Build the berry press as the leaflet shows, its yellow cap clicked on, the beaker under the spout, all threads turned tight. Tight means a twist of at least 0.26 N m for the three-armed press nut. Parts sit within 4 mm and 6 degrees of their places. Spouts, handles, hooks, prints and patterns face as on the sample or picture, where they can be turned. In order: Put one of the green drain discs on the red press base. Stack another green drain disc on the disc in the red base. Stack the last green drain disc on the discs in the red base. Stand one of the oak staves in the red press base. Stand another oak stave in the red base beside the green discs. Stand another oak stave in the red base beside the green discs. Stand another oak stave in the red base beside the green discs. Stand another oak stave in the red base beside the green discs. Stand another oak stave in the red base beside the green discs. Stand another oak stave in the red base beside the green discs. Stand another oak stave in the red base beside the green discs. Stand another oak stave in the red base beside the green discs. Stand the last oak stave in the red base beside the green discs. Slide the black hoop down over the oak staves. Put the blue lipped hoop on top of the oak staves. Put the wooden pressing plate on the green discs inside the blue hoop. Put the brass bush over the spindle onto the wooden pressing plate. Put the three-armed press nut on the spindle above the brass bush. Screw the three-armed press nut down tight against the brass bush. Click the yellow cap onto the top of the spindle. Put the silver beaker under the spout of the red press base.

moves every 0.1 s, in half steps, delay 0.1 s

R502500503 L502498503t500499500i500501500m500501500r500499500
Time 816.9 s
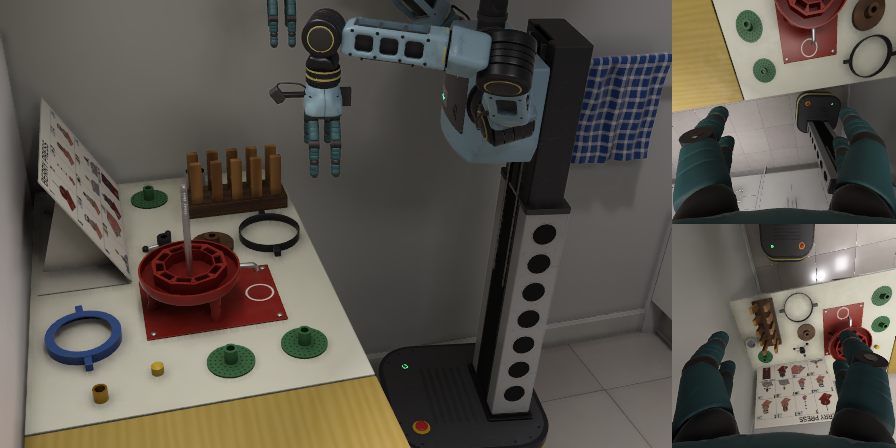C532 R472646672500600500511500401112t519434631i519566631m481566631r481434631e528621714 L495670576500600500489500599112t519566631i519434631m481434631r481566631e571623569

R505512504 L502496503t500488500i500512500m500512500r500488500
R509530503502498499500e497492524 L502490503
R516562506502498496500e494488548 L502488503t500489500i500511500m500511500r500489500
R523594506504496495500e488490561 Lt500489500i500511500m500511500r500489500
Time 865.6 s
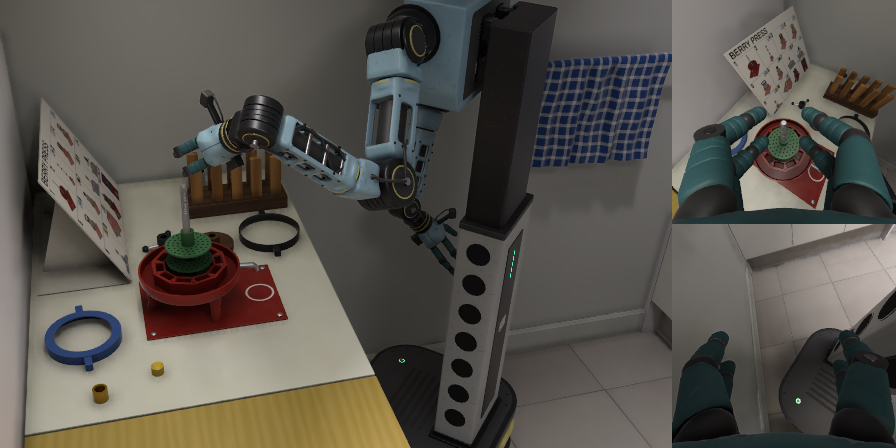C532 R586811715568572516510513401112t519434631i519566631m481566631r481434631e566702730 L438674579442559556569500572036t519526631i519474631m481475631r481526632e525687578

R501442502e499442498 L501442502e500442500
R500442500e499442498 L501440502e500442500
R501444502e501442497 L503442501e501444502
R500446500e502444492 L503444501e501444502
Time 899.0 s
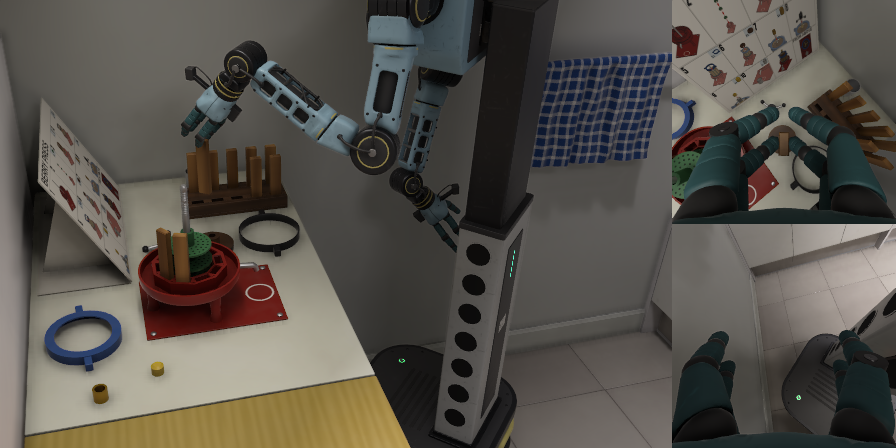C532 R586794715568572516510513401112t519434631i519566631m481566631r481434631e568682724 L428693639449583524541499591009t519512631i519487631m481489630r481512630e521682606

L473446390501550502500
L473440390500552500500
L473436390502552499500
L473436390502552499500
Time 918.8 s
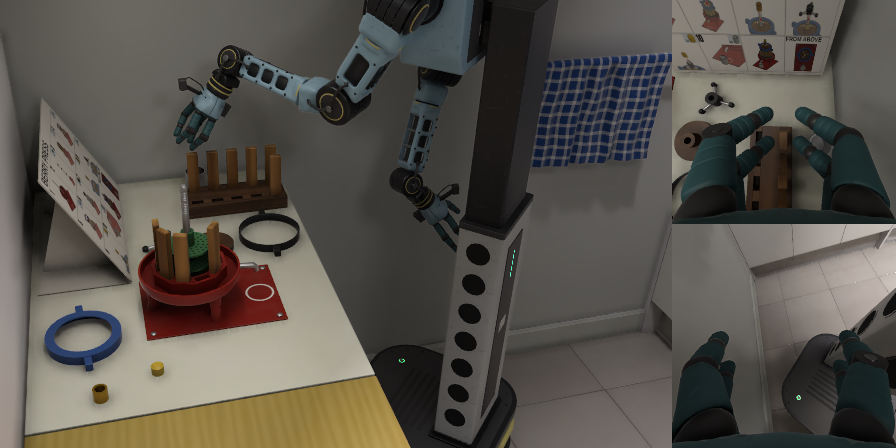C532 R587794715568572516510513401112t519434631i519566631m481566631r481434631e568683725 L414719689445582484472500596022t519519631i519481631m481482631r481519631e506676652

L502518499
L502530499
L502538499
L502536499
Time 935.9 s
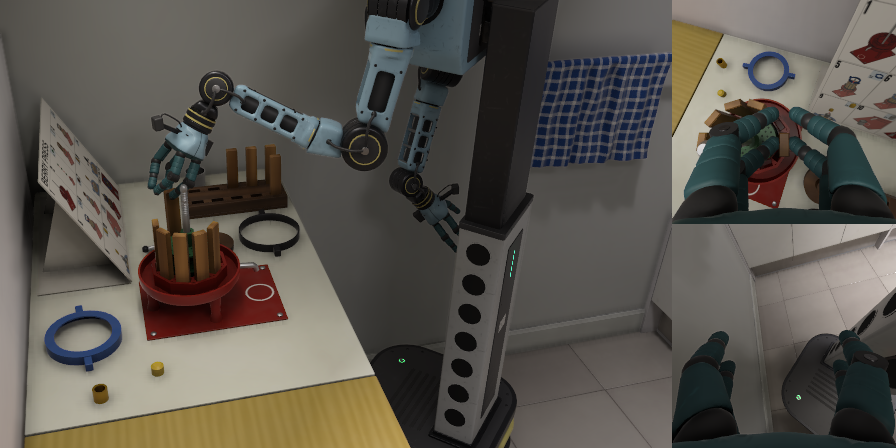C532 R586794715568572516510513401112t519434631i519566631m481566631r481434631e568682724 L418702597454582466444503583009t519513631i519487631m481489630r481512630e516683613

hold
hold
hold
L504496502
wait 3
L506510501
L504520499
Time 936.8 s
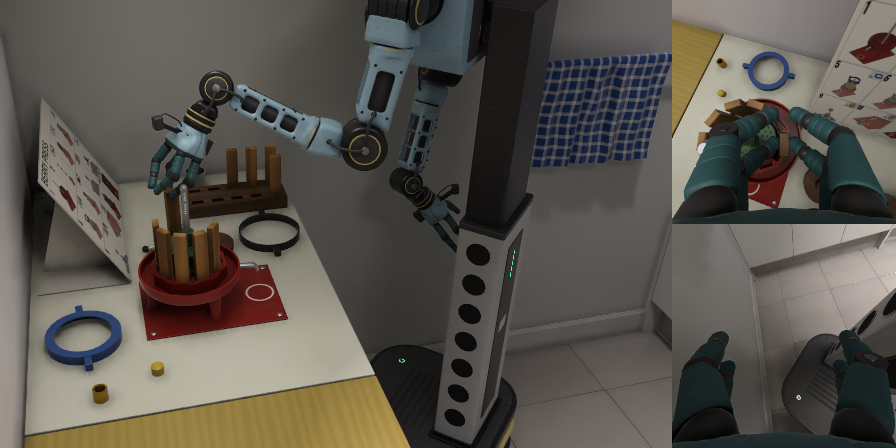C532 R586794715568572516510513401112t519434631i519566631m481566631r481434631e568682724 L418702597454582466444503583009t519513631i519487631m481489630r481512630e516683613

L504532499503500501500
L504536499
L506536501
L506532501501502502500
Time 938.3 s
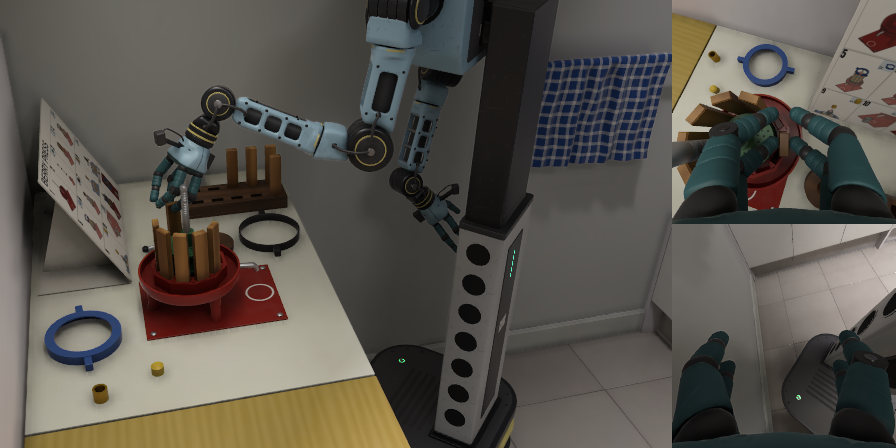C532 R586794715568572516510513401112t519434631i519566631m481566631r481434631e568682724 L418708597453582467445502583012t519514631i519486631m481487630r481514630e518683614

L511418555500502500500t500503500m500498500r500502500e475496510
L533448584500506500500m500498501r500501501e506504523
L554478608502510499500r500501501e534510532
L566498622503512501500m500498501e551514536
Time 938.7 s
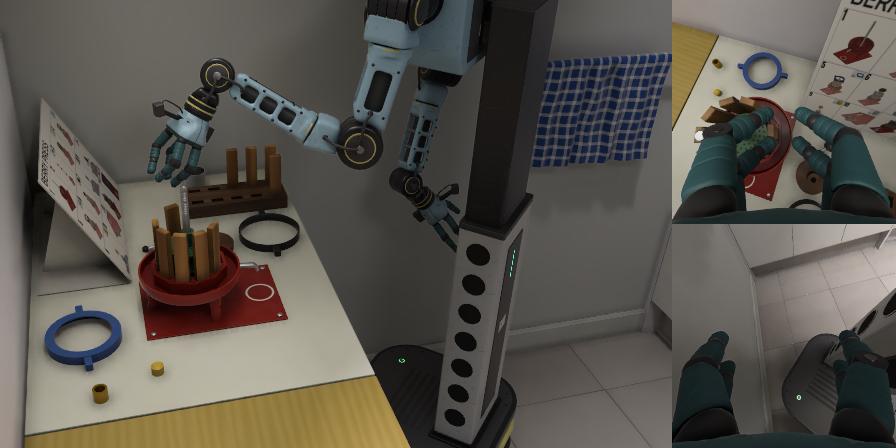C532 R586794715568572516510513401112t519434631i519566631m481566631r481434631e568682724 L418697602453582468445502584021t519519631i519481631m481484630r481517630e514683615

L570512627503512501500r500501500e556512537
L571520629500512500500e558510535
L569524630500512500500e558506535
L569526630502512499500e555504535
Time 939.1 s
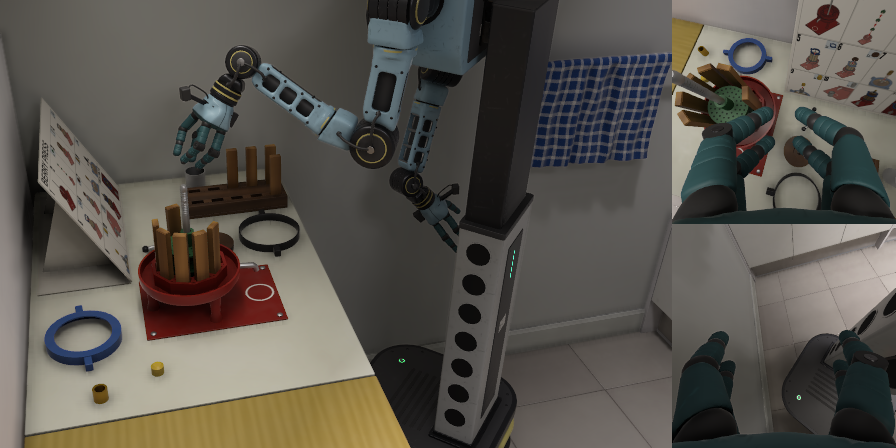C532 R586794715568572516509513401112t519434631i519566631m481566631r481434631e568683724 L428697621451582471450501587022t519519631i519481631m481482631r481518631e523685621

L569528630503514501500e554502533
L571528629503514501500e549500532
L571528629502514499500e546498532
L570528627502512499500e540496533
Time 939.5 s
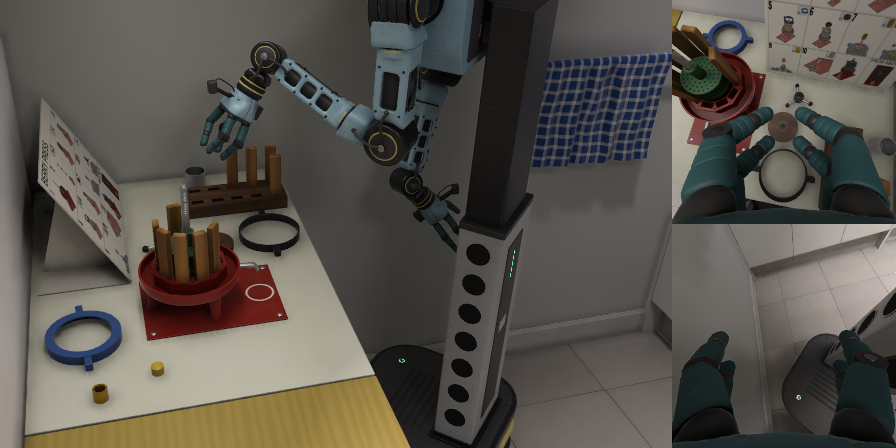C532 R586794715568572516509513401112t519434631i519566631m481566631r481434631e567683725 L439701643448582475457501590022t519519631i519481631m481482631r481518631e531685626

L570532627502512499500e535494534
L568536625503512501500e533494533
L566546622503514501500e526494528
L564552619503514501500e515496521
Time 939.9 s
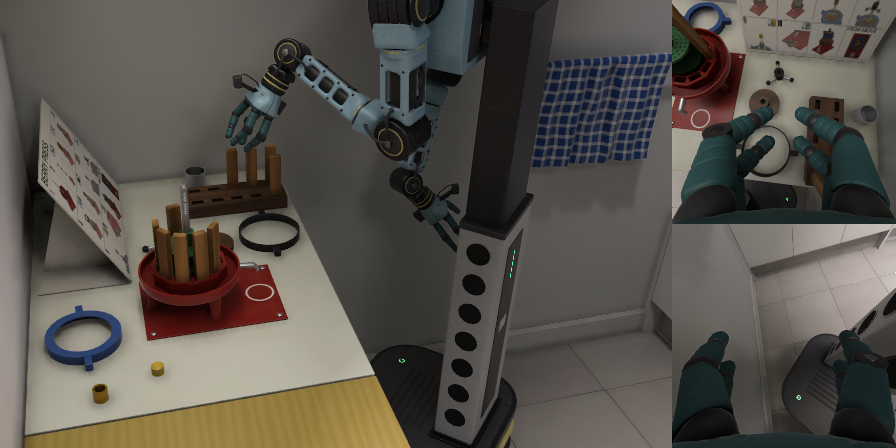C532 R586794715568572516509513401112t519434631i519566631m481566631r481434631e568683724 L450706663447582478463501593022t519519631i519481631m481482631r481518631e537685631

L562556613502512499500e501498516
L555554603502510499500e494498516
L545546581502508499500e485500510
L532534558e487500506
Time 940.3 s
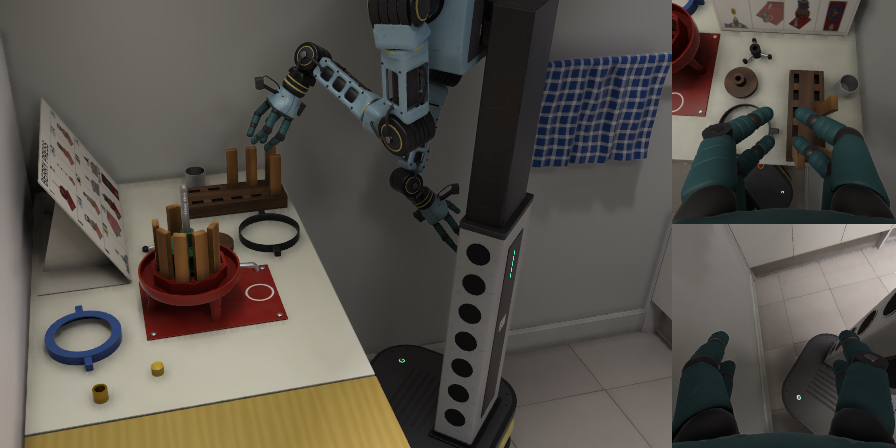C532 R586794715568572516510513401112t519434631i519566631m481566631r481434631e568683725 L460715682445582482469500595022t519519631i519481631m481482631r481518631e538684634

L519520531502504499500e492500503
hold
hold
L503500501
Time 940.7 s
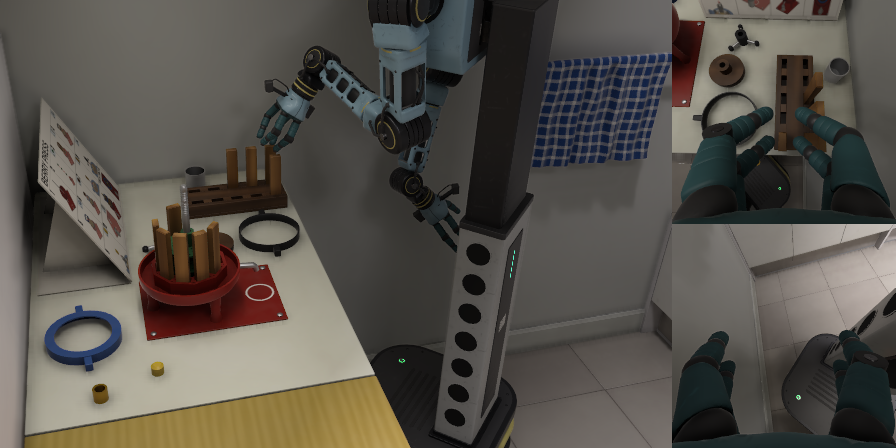C532 R586794715568572516510513401112t519434631i519566631m481566631r481434631e568682724 L464719689445582484471500596022t519519631i519481631m481482631r481518631e537684635

hold
hold
hold
hold
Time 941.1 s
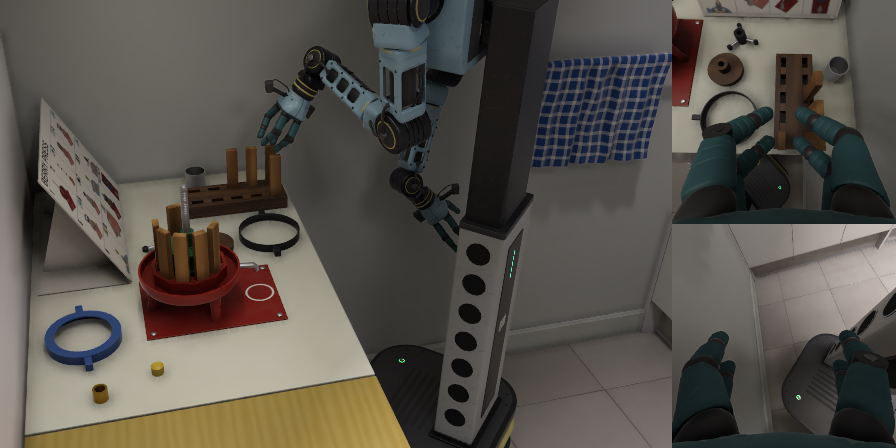C532 R587794715568572516510513401112t519434631i519566631m481566631r481434631e568682724 L464719689446582484472500596022t519519631i519481631m481482631r481518631e537684636

hold
L502510496499502503500
L502520496
L502532496
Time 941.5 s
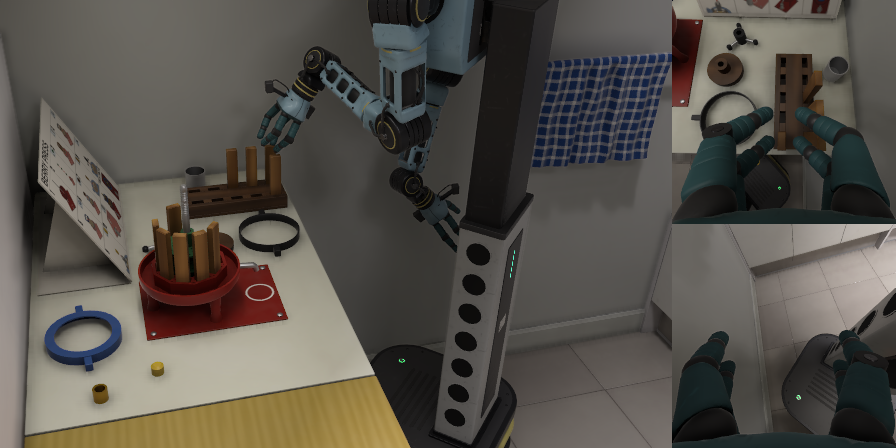C532 R586794715568572516510513401112t519434631i519566631m481566631r481434631e568682724 L464720689445582484472500596022t519519631i519481631m481482631r481518631e537684635

L501536497500502500500
L502536499
L502528499
L502518499
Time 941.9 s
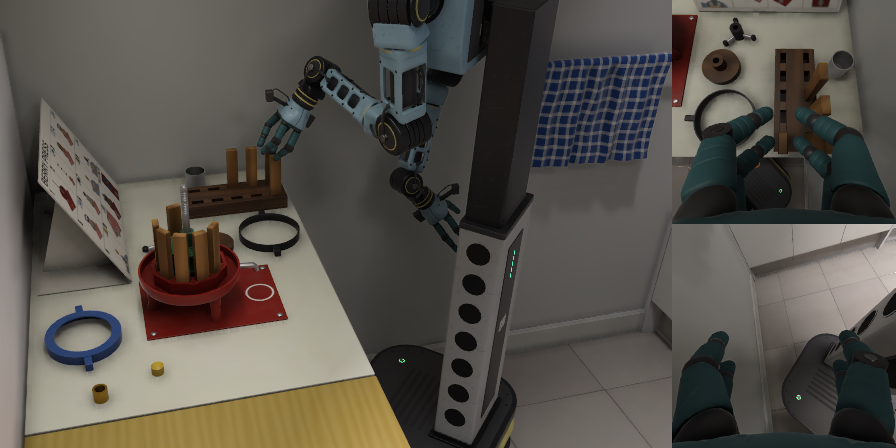C532 R586794715568572516509513401112t519434631i519566631m481566631r481434631e568682724 L464725689445582484473500596022t519519631i519481631m481482631r481518631e537684634

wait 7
L501500497
hold
hold
Lt500493500i500506500m500515496r500486497
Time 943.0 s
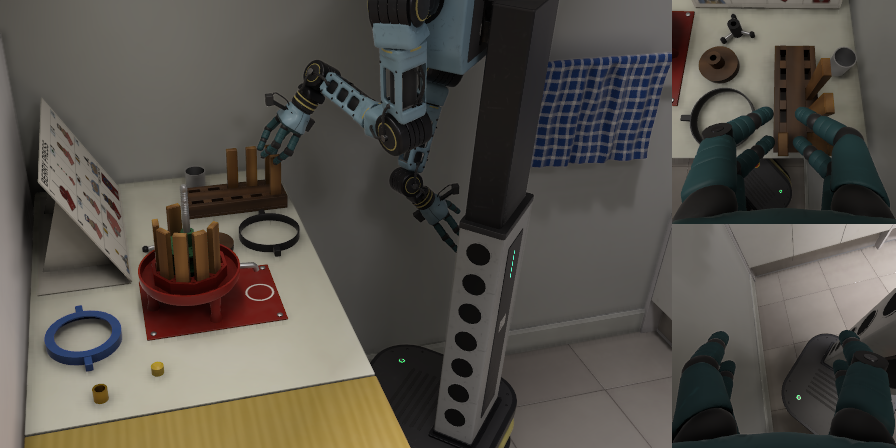C532 R586794715568572516510513401112t519434631i519566631m481566631r481434631e568682724 L464727689445582485473500596022t519519631i519481631m481482631r481518631e537684634

Lm500516495r500485496
Lt500495500m500515495r500485495
Li500503500m500516493r500484493
Lm500517492r500483492
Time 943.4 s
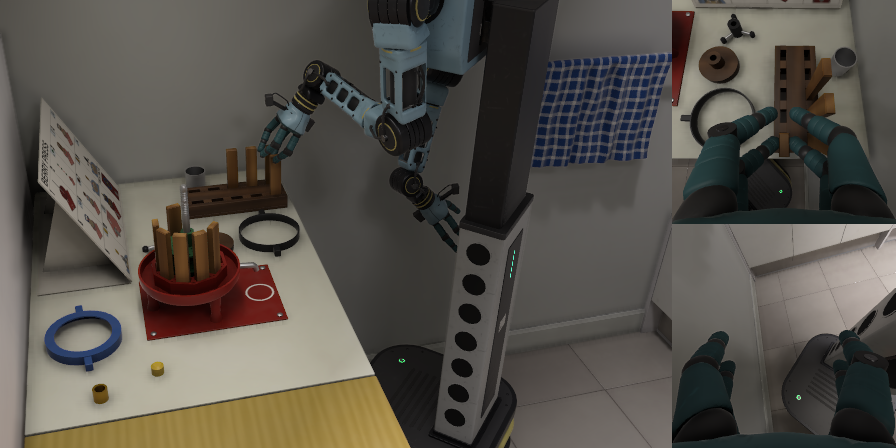C532 R586794715568572516510513401112t519434631i519566631m481566631r481434631e568682724 L464727688445582485473500596011t519513631i519486631m481489630r481512630e537684634

hold
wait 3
L503480501
L503458501
L502428499e497500507
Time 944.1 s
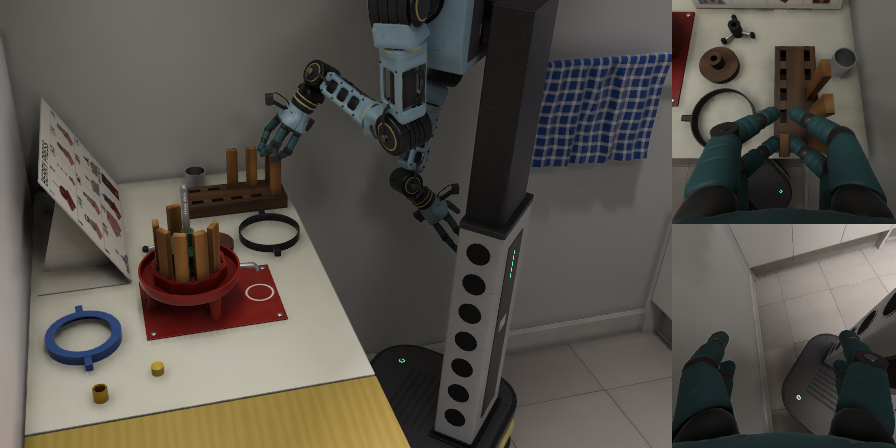C532 R586794715568572516510513401112t519434631i519566631m481566631r481434631e568682724 L464726689445582485473500596009t519513631i519488631m481489630r481512630e537684634

L501408494500498500500e494500509
L490398475500494500500
L478398450500486500500
L462412419498478501500
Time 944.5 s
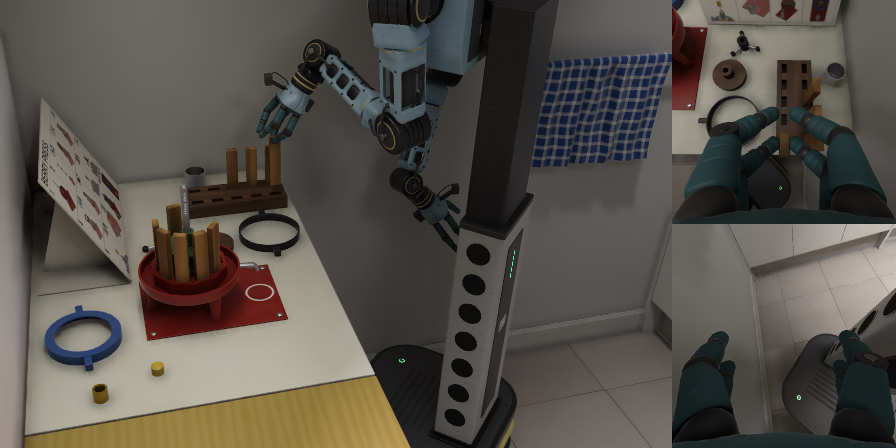C532 R587794715568572516510513401112t519434631i519566631m481566631r481434631e568682724 L463712687445582484472500596009t519513631i519488631m481489630r481512630e537684635

L451426396497472499500
L444436383497468499500e485500506
L443440377497466499500e483500514
L442442375497464499500e473500514
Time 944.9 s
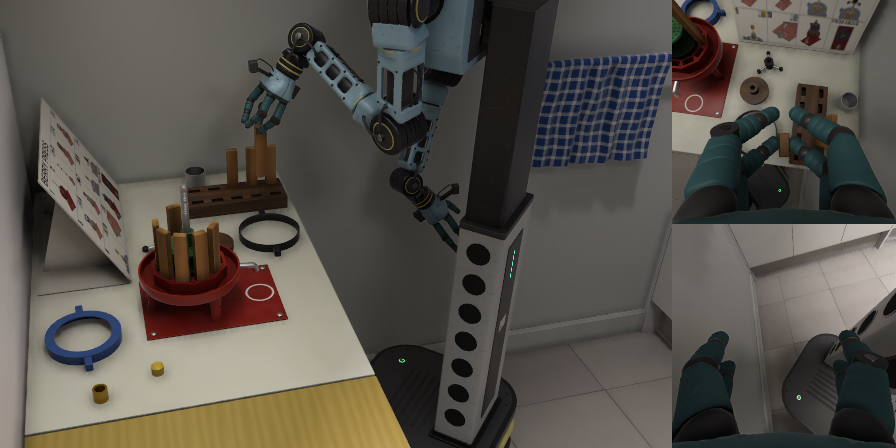C532 R586794715568572516510513401112t519434631i519566631m481566631r481434631e568682724 L455700672448582477459500591009t519513631i519488631m481489630r481512630e535684635

L443444374497464499500e460500508
L442444375498464501500e446500503
L442444375498466501500e444496514
L442440375498466501500e439492524
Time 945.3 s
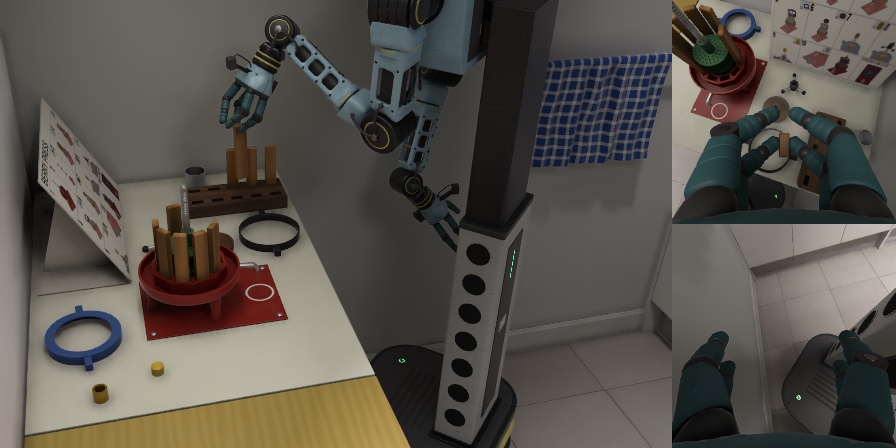C532 R586794715568572516509513401112t519434631i519566631m481566631r481434631e568682724 L446692653454582467443501582009t519513631i519488631m481489630r481512630e529684637

L443438377497466499500e429488527
L445434377497466499500e420480532
L445430380497466499500e412474538
L446428382497468499500e406464540
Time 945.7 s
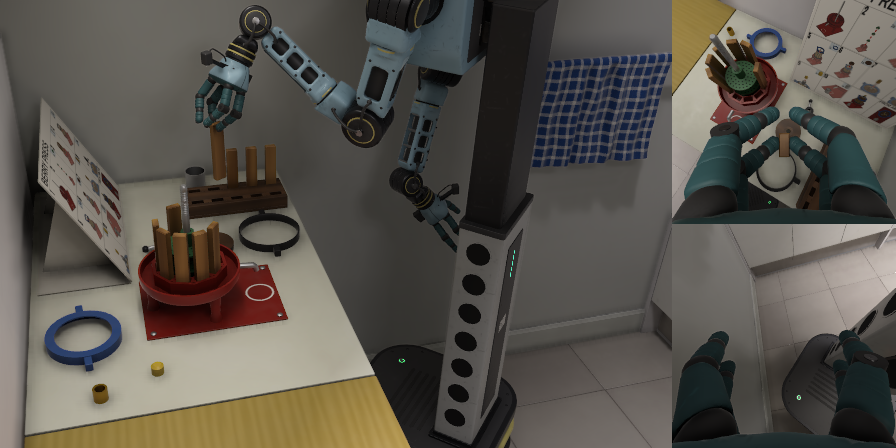C532 R586794715568572516510513401112t519434631i519566631m481566631r481434631e568683724 L436682634461582459429501570009t519513631i519488631m481489630r481512630e519683641

L447426384497468499500e401456539
L448426385497468499500e397446534
L447426384497468499500e394436533
L446432382498466501500e393424532
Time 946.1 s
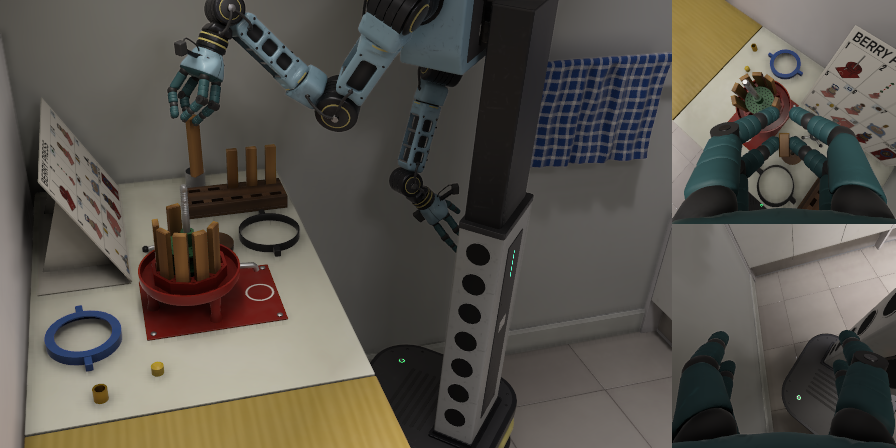C532 R586794715568572516510513401112t519434631i519566631m481566631r481434631e568683724 L428672618468583453419502559009t519513631i519488631m481489630r481512630e504676647

L446442382498466501500e399424515
L447474384496468501500e414440488
L450512391496470501500
L463562417496478501500
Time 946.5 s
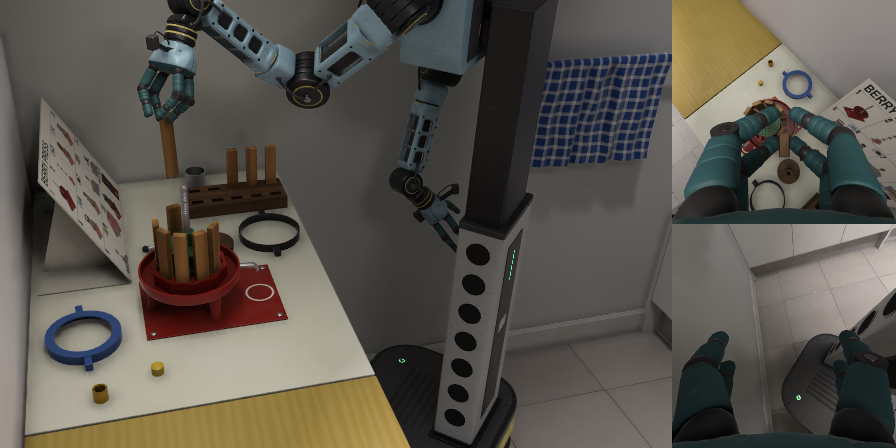C532 R586794715568572516509513401112t519434631i519566631m481566631r481434631e568682724 L419664599477583448410503543009t519513631i519488631m481489630r481512630e488665650

L478602450
L491628477498494501500
L500640493
L503640498
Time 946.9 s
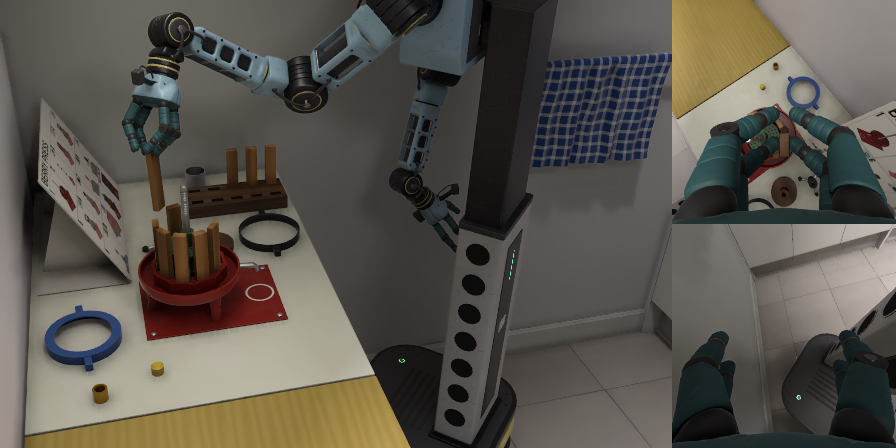C532 R586794715568572516509513401112t519434631i519566631m481566631r481434631e567683725 L414679589483582445406504534009t519513631i519488631m481489630r481512630e486666646

L503630501
L503604501
L503576501
L503542501
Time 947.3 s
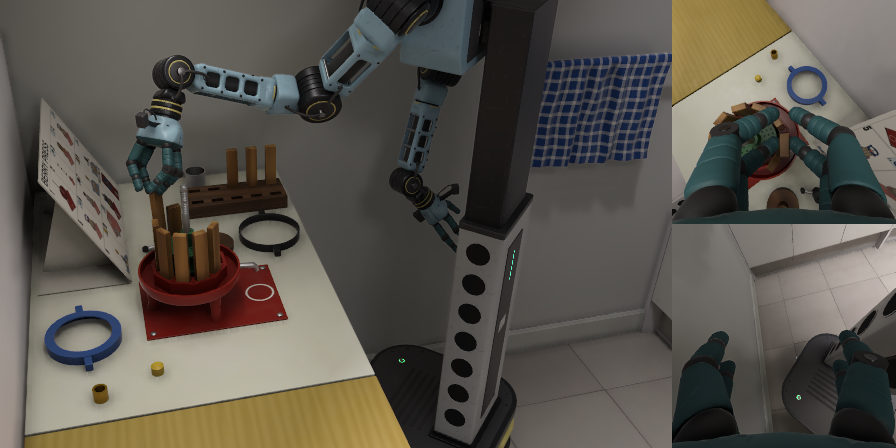C532 R586794715568572516509513401112t519434631i519566631m481566631r481434631e567683725 L414697588483582445406504534009t519513631i519488631m481489630r481512630e492671645

hold
hold
L504500502
hold
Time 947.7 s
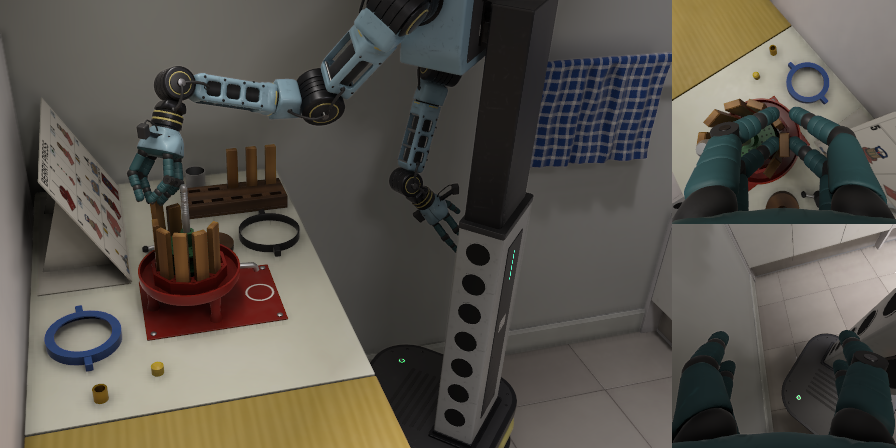C532 R586794715568572516509513401112t519434631i519566631m481566631r481434631e567683725 L414702588483582445406503534009t519513631i519488631m481489630r481512630e494672645

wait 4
L504496502
hold
hold
hold
L504504499501502502500
L503512498503504501500
L505522497
